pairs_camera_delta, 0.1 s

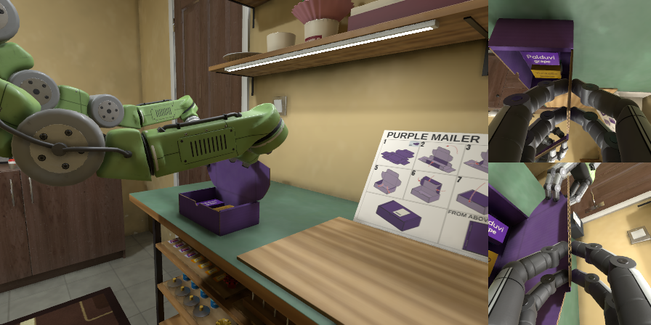R -3 -33 751, -14 11 98, 37 -91 16, 0, tips 19 -6 146, 18 7 147, -18 7 146, -18 -7 146. L -111 -8 931, 44 79 -42, 77 -9 64, 0, tips 19 6 145, 18 -6 146, -18 -6 146, -18 6 146. Base. Camera 1136, 1 -99 -16

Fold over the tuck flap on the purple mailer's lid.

R: position x=+1 y=-1 z=-4 rotation rx=+0.1 ry=+0.0 rz=-0.1 thumb thumb_x=+0 thumb_y=+0 thumb_z=+0 index index_x=+0 index_y=+0 index_z=+0 middle middle_x=+0 middle_y=+0 middle_z=-1 ring ring_x=+0 ring_y=+0 ring_z=-1 | L: position x=+0 y=+0 z=+1 rotation rx=+0.0 ry=-0.1 rz=+0.2 thumb thumb_x=+0 thumb_y=-27 thumb_z=-18 index index_x=-1 index_y=+39 index_z=-30 middle middle_x=+0 middle_y=+42 middle_z=-33 ring ring_x=-1 ring_y=-39 ring_z=-30 | base forward=+0 left=+0 turn_left=+0.0
